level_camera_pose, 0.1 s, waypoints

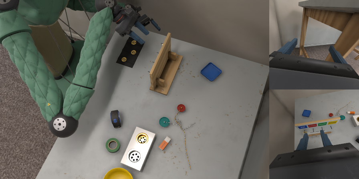R -79 1053 735, 65 68 -33, -38 -9 -92, 42. L -68 1431 1015, 60 7 -80, -80 -3 -60, 110. Camera 2075, -10 90 42, 99 11 0
R480763434565568467462491408042 L483858504560507420420497440110

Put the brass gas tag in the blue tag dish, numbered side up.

R481777444569563464459494409042
